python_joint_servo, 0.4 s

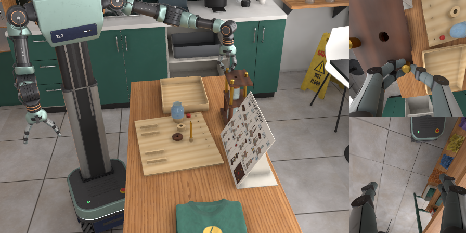R joints 10 8 104 9 -114 -88, 457 -274 236, 0 0 -100, 0 100 0, 126, tips 0 -75 146, 12 74 147, -12 74 147. L joints 16 67 49 62 -87 19, 369 746 299, 0 0 -100, -55 -84 0, 7, tips 0 12 144, 12 -12 145, -12 -11 145. Torso joints 928. Base. Camera 1976 -247 1230, -77 32 -55, 41 91 -4
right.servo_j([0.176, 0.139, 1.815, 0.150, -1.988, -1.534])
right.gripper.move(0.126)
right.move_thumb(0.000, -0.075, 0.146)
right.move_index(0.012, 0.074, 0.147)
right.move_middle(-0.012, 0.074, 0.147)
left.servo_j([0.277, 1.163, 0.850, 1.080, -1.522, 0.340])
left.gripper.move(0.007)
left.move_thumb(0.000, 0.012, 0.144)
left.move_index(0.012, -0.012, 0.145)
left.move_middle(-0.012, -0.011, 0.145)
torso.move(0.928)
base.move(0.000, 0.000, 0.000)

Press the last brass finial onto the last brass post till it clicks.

left.servo_j([0.268, 1.176, 0.863, 1.096, -1.531, 0.346])
left.gripper.move(0.017)
left.move_thumb(0.000, 0.019, 0.145)
left.move_index(0.012, -0.019, 0.146)
left.move_middle(-0.012, -0.018, 0.146)
